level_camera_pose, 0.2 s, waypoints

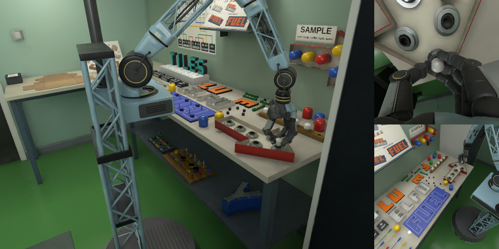R 379 553 1015, 0 100 0, 99 0 11, 25, tips 0 -23 175, 30 9 174, 0 26 179, -30 9 174. Camera 630, -2 42 91, 100 4 0
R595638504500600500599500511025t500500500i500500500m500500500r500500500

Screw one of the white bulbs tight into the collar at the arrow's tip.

R596638504500600500593500464011t500519493m500480494r500501500
